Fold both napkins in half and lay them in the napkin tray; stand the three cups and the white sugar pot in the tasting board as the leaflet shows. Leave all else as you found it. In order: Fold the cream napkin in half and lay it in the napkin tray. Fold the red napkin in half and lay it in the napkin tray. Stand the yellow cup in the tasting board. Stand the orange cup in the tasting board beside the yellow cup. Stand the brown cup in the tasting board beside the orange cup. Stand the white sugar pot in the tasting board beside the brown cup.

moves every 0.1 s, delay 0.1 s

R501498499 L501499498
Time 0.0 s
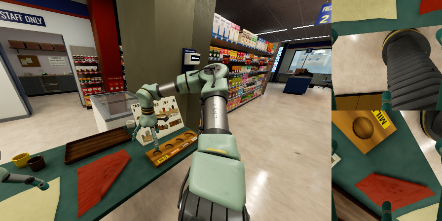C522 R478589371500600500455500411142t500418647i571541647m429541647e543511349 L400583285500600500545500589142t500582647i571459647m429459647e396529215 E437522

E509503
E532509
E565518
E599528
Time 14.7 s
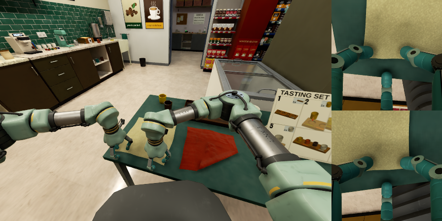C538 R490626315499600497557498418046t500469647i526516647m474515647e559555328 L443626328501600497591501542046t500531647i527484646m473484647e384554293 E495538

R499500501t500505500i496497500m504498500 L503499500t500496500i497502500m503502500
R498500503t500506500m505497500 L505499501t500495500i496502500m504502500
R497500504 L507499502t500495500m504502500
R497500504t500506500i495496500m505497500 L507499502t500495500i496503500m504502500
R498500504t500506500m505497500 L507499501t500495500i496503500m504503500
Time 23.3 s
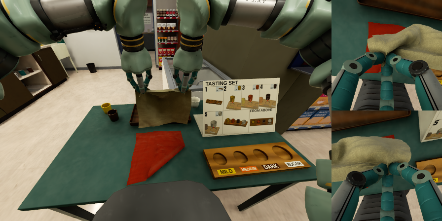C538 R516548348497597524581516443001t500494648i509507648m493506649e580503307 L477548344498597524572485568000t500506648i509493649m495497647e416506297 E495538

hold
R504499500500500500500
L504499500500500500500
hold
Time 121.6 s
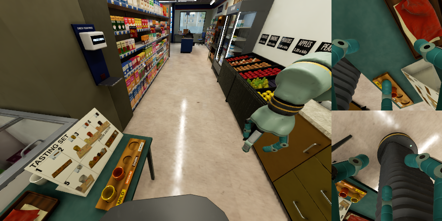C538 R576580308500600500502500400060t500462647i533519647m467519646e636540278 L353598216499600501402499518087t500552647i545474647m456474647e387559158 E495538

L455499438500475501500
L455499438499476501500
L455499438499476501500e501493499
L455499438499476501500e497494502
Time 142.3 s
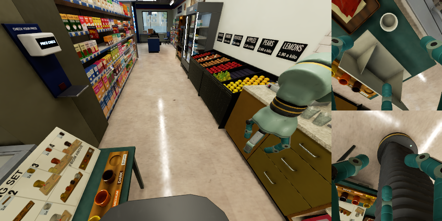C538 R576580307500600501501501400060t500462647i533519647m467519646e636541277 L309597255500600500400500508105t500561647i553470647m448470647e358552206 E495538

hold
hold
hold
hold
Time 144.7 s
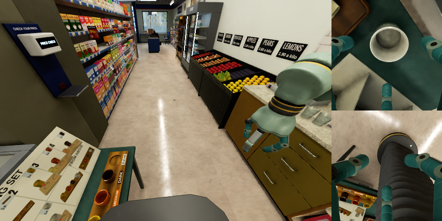C538 R576580308500600500502500400060t500462647i533519647m467519646e636541277 L309660257498600500400498510105t500561647i553470647m448470647e356560221 E495538

L501503499
hold
hold
hold
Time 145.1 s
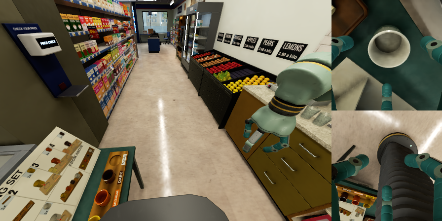C538 R576580308500600500502500400060t500462647i533519647m467519646e636541277 L309663256497600500400497509105t500561647i553470647m448470647e356561224 E495538

hold
hold
L500506502t500495500i496502500m504502500
L499515505
L498526506i496502500m504502500e503520532
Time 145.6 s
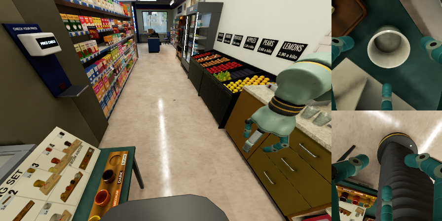C538 R576580308500600500502500400060t500462647i533519647m467519646e636541277 L309664257497600500401497510101t500558647i551471647m449471647e356561225 E495538

L498533505t500498500i496502500m504502500e505529531
L500533502i496502500m504502500
L502529500t500498500i496502500m504502500
L502518498t500497500i496502500m504502500
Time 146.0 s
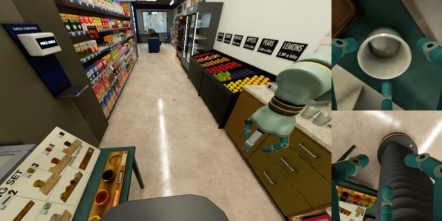C538 R576580308500600500502500400060t500462647i533519647m467519646e636541277 L308675259497600500400497510091t500555647i546474647m454474647e357569235 E495538

L501509498t500497500i496502500m504502500
Lt500496500i496502500m504502500
Lt500495500i496503500m504503500
Lt500495500i496503500m504503500
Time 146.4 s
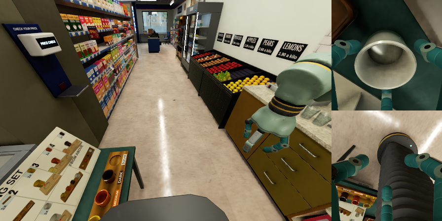C538 R576580307500600500502500400060t500462647i533519647m467519646e636541277 L308678258497600500401497510081t500550647i542476647m459476647e358572237 E495538

Lt500495500i496503500m504503500
Lt500495500i496502500m504502500
L501496499t500495500i495502500m505502500
L501487499t500498500i497501500m503501500
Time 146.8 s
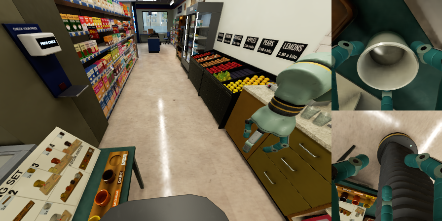C538 R576580308500600500502500400060t500462647i533519647m467519646e636541277 L308678258497600500401497510073t500546647i539478647m462478647e358572237 E495538

L501474499t500495499i492505498m508505498
L501457499t500490498i487508497m513508497
L501442499t500488498i485509496m515509496
L502431498
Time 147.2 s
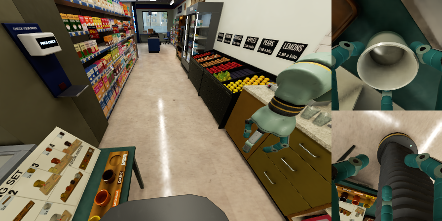C538 R576580307500600500502500400060t500462647i533519647m467519646e637541277 L308670259497600500401497510071t500545647i538479646m463479647e357567233 E495538

L502426498t500489498
L501423498
L499422498
L499421498
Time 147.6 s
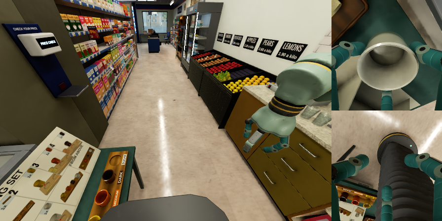C538 R576580308500600500502500400060t500462647i533519647m467519646e636541277 L308645259497600501400497510071t500545646i537479646m463479647e357557214 E495538

L499421498
L500421498500500500500
L501422498
L503422499
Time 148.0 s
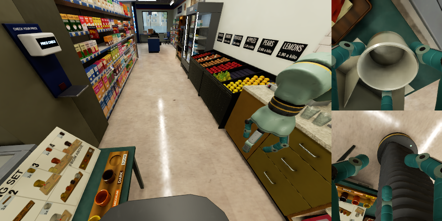C538 R576580308500600500502500400060t500462647i533519647m467519646e636541277 L308625259497600500401497510071t500545646i537479646m463479647e358555208 E495538

L506425502500501500500
L519435512500506500500
L533450523500510500500
L547468534500515500500
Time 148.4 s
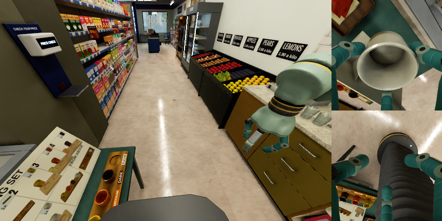C538 R576580308500600500502500400060t500462647i533519647m467519646e636541277 L312602262497600501401497514071t500545646i537479646m463479647e358550207 E495538

L555483541500518500500
L559492544500519500500
L561497545500520499500
L562498545500520499500
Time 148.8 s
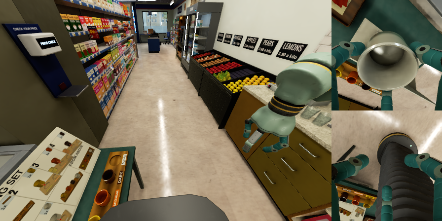C538 R576580308500600500501500400060t500462647i533519647m467519646e636541277 L326598273497600501405497530071t500545646i537479646m463479647e358549209 E495538

L562499545500520499500
L562499545500520500500
L562499545500519500500
L561499545501519500500
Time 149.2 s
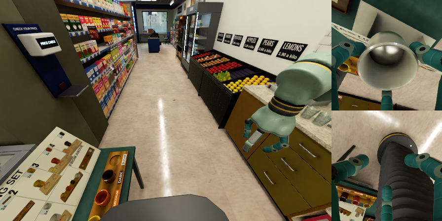C538 R576580308500600500502500400060t500462647i533519647m467519646e636541277 L345598288497600501414497550071t500545646i537479646m463479647e356551217 E495538

L561499545501520499500
Re499500501 L561499545501520499500e502508552
L561499545500520500500
L561502544500520500500
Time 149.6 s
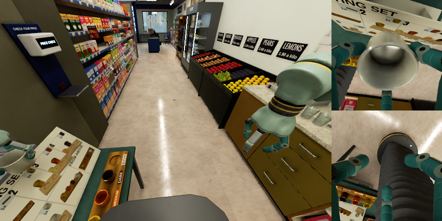C538 R576580307500600500502500400060t500462647i533519647m467519646e636541277 L363599302498600502426497567071t500545646i537479646m463479647e356555230 E495538

L560507544500521500500
L559515543500522500500
L557523542500523500500
L553532539501523500500
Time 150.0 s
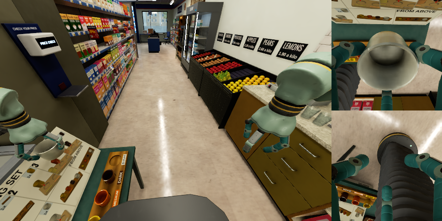C538 R576580307500600500502500400060t500462647i533519647m467519646e636541277 L381601316498600502443497582071t500545646i537479646m463479647e358557248 E495538

L549540536501523500500
L544549531501522500500
L540555528500522500500
L535560524500521499500
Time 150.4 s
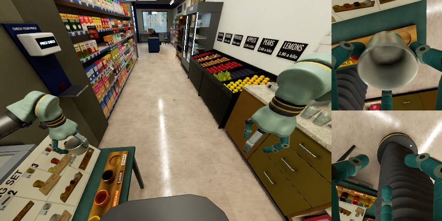C538 R576580307500600500502500400060t500462647i533519647m467519646e636541276 L397617329499600502467497594071t500545646i537479646m463479647e365565265 E495538

L531563522501520499500
L528565520501520500500
L527565519501520500500
L526562518501519500500
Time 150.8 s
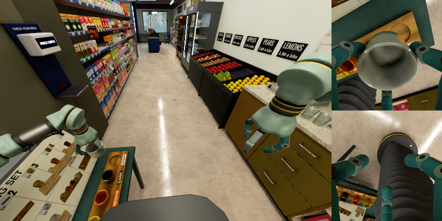C538 R576580307500600500502500400060t500462647i533519647m467519646e636541276 L406637336499600503488497599071t500545646i537479646m463479647e371575273 E495538

L524557516501517500500
L519547513501514500500
L515535510501511500500
L509521506
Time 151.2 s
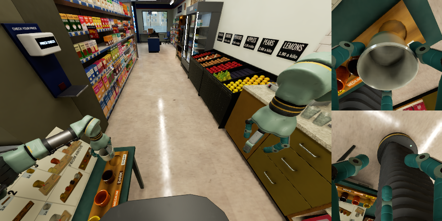C538 R576580307500600500502500400060t500462647i533519647m467519646e636541276 L412652341500600503503497600071t500545646i537479646m463479647e376582277 E495538

L505510502
hold
hold
hold
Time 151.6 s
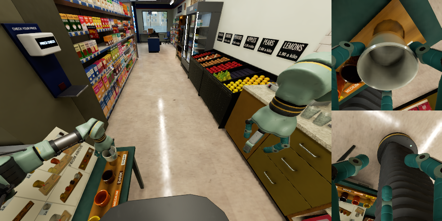C538 R576580307500600500502500400060t500462647i533519647m467519646e636541276 L414656342500600503508497600071t500545646i537479646m463479647e379585279 E495538

hold
hold
hold
L499498499
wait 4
L500509500
L500521502
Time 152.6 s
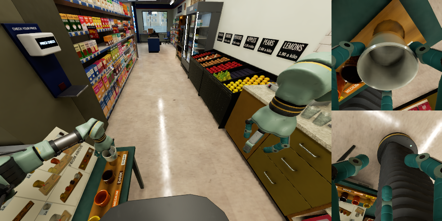C538 R576580307500600500502500400060t500462647i533519647m467519646e636541276 L413656342500600503508497600071t500545646i537479646m463479647e379585279 E495538

L501534503
L501539504
L501537502
L501530501
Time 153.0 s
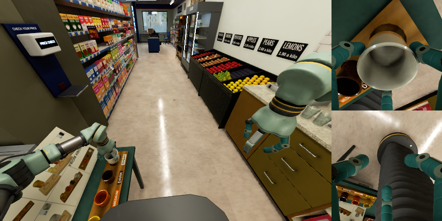C538 R576580307500600500502500400060t500462647i533519647m467519646e636541276 L413667343500600503508497600071t500545646i537479646m463479647e382590280 E495538

L500522500
L500517499
L500510499
hold
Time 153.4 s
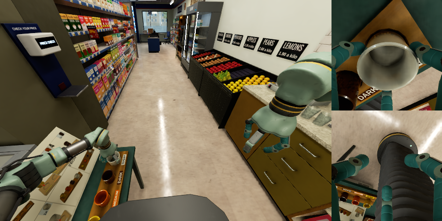C538 R576580307500600500502500400060t500462647i533519647m467519646e636541276 L414674344500600503508497600071t500545646i537479646m463479646e385594280 E495538

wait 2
Lt500492499i489505498m511507498
L500498498t500497500i496502500m504502500
L500496498t500501500i501500500m499500500
L500493498t500502500i502499500m498499500
L500486499t500503500i502498500m497498500
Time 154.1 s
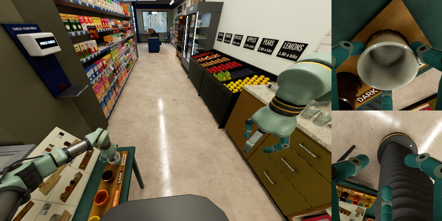C538 R576580307500600500501500400060t500462647i533519647m467519646e636541276 L414675344500600503508497600073t500546647i539479647m462479647e385595280 E495538

L500476499t500504500i503498500m497498500
L500464496t500512500i510493500m489493500
L499455491i511493500m488493500
L499451479
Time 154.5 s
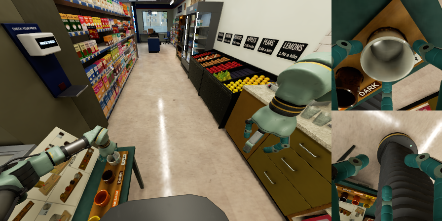C538 R576580307500600500502500400060t500462647i533519647m467519646e636541276 L414668343500600504508496600090t500555647i545474647m455474647e382590280 E495538

L498451467
L498456455499500500500
L498461448
L498467448
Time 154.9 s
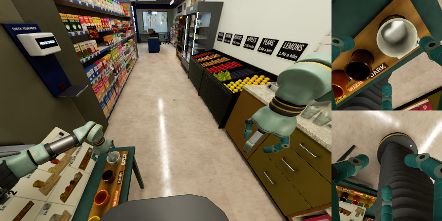C538 R576580307500600500502500400060t500462647i533519647m467519646e636541276 L413655336500600504508496600102t500560647i551471647m449471647e375584275 E495538

L498471452
L498477460
L499483470
L499490481
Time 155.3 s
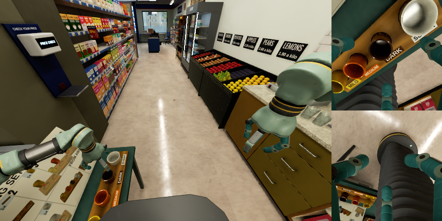C538 R576580307500600500501500400060t500462647i533519647m467519646e636541277 L413645320500600503508497600103t500560647i551470647m449470647e367578264 E495538

L500494490
L500497495
hold
hold
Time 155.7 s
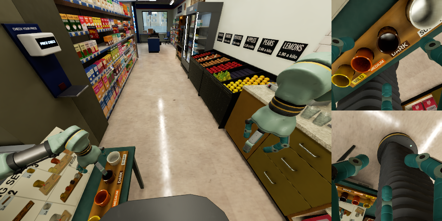C538 R576580307500600500502500400060t500462647i533519647m467519646e636541277 L413643317500600503508497600103t500560647i551470647m448470647e366577263 E495538

hold
hold
hold
hold
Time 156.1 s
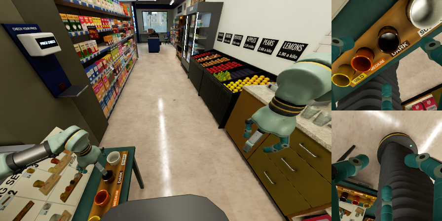C538 R576580307500600500502500400060t500462647i533519647m467519646e636541276 L413643316500600503508497600103t500560647i551470647m448470647e366577263 E495538

hold
hold
hold
hold
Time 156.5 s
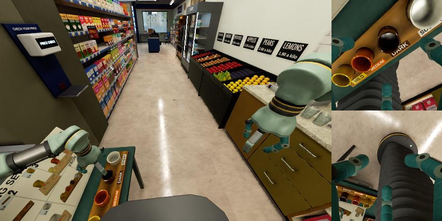C538 R576580307500600500502500400060t500462647i533519647m467519646e636541276 L413643316500600503508497600103t500560647i551470647m449470647e366577263 E495538

done
